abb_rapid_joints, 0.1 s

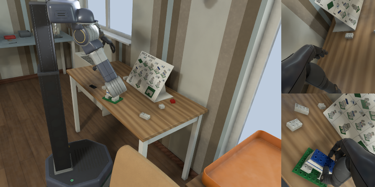R joints 45 34 -128 107 -6 -64 61, 289 36 79, 0 1 -100, 83 57 0, 16, tips 17 24 108, 17 66 108, 6 45 62, -10 43 56, -22 42 51. L joints 54 51 20 52 22 -108 -94, 400 583 202, 0 0 -100, -83 56 0, 96, tips 15 12 123, 21 -106 124, 4 -106 125, -13 -107 122, -28 -104 102. Torso joints 655. Base. Camera -90 -1272 765, 37 80 -46, 92 -39 6
T_ROB_R: MoveAbsJ [44.5,33.5,-128.4,107.1,-6.1,-63.6,61.5], vmax, fine, tool0;
T_ROB_R: g_MoveTo 16.4;
T_ROB_R: Set_thumb [17.4,24.2,107.5];
T_ROB_R: Set_index [17.3,66.0,108.3];
T_ROB_R: Set_middle [6.1,45.3,62.3];
T_ROB_R: Set_ring [-9.9,43.3,55.7];
T_ROB_R: Set_little [-22.0,42.1,51.0];
T_ROB_L: MoveAbsJ [53.8,51.1,19.7,52.5,22.4,-107.5,-94.2], vmax, fine, tool0;
T_ROB_L: g_MoveTo 96.0;
T_ROB_L: Set_thumb [15.0,12.0,123.1];
T_ROB_L: Set_index [21.1,-105.7,124.2];
T_ROB_L: Set_middle [4.0,-106.2,125.3];
T_ROB_L: Set_ring [-12.5,-106.9,121.5];
T_ROB_L: Set_little [-28.1,-104.4,102.2];
Set_torso [654.8];
Set_base [0.0,0.0,0.0];

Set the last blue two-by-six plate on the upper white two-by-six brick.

T_ROB_R: MoveAbsJ [44.5,33.4,-128.4,106.6,-6.3,-63.2,61.5], vmax, fine, tool0;
T_ROB_R: g_MoveTo 1.4;
T_ROB_R: Set_thumb [17.0,30.1,104.6];
T_ROB_R: Set_index [18.8,56.4,104.3];
T_ROB_R: Set_middle [6.1,44.6,62.8];
T_ROB_R: Set_ring [-10.0,43.6,55.4];
T_ROB_R: Set_little [-21.6,42.1,51.2];
T_ROB_L: MoveAbsJ [53.8,51.1,19.7,52.4,22.3,-107.5,-94.2], vmax, fine, tool0;
